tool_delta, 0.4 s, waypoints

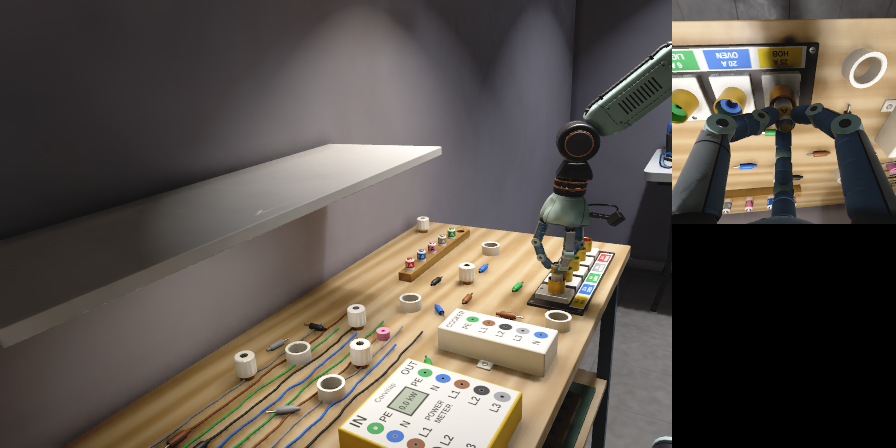R 417 434 971, -11 99 -1, -92 -10 -39, 15, tips 0 -14 146, 14 8 146, -14 7 146. Base. Camera 514, -3 30 95, 100 9 0

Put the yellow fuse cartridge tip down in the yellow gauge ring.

R500499511502494554485t500515492i480488488m520489487 B500500500
